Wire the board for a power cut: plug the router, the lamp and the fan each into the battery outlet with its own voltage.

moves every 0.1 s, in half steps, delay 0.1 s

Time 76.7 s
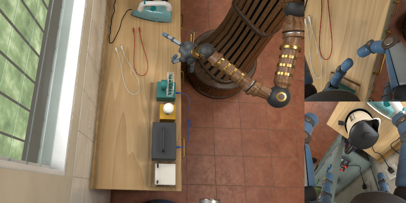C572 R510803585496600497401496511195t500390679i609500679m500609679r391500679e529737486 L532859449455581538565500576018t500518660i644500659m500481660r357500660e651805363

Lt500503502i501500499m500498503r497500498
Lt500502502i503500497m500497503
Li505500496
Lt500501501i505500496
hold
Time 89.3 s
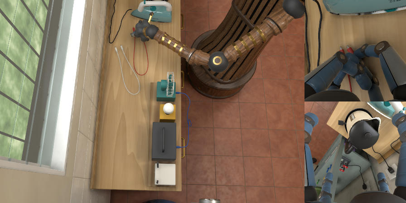C572 R510803585496600497401496511195t500390679i609500679m500609679r391500679e528737486 L473887505469578554587500550000t500507665i474500611m500491657r517501642e584815414

hold
hold
hold
hold
hold
L507474485e500484485
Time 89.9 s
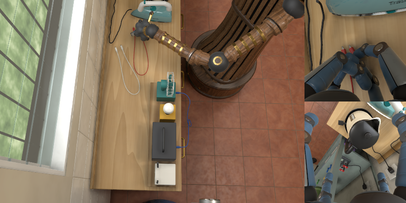C572 R510803585496600497401496511195t500390679i609500679m500609679r391500679e528737486 L473885505469578554587500550000t500507666i474500611m500491657r517501642e583815413

L508454473
L507464477
hold
L502498501
hold
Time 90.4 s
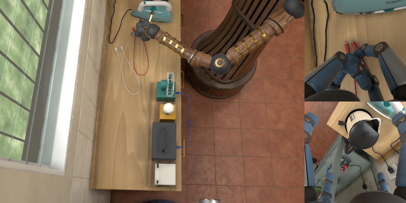C572 R510803585496600497401496511195t500390679i609500679m500609679r391500679e529737486 L474879501469578554586500550000t500507666i474500611m500491657r517501642e585811409

hold
hold
Lt500509502m500506500
hold
Lt500509502m500505500
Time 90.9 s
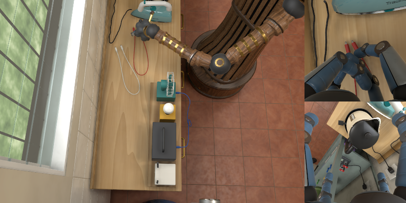C572 R510803585496600497401496511195t500390679i609500679m500609679r391500679e529737486 L474879501469578554587500550000t500512667i474500611m500492659r517501642e584811409

Lt500506501m500502501
Lm500501502
Lm500501503
Lt500501501m500500503
Lm500498503
Lt500501502m500497504
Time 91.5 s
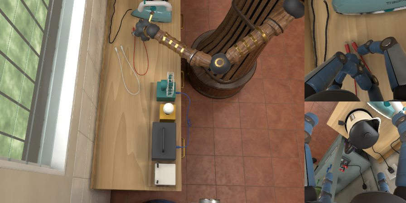C572 R510803585496600497401496511195t500390679i609500679m500609679r391500679e528737486 L474879501469578554587500550007t500520669i474500611m500494664r517500642e584811409

Lt500499500m500497504
Lt500500498m500498503
Lt500501499m500497504
Lt500501499
L503500499t500499498m500497503
L503502499t500499498m500497503
L504504501t500499498m500497503
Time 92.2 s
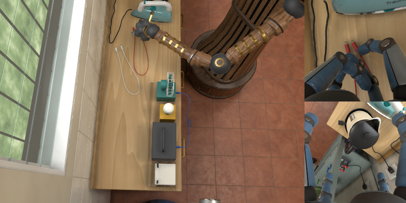C572 R510803585496600497401496511195t500390679i609500679m500609679r391500679e528737486 L474879501469578554587500550013t500520668i474500611m500488671r517500642e584811409

L504506501t500498498m500497503
L503508499t500498498m500497503
L503510499m500497503
L502512501m500497503
L502514501m500497503
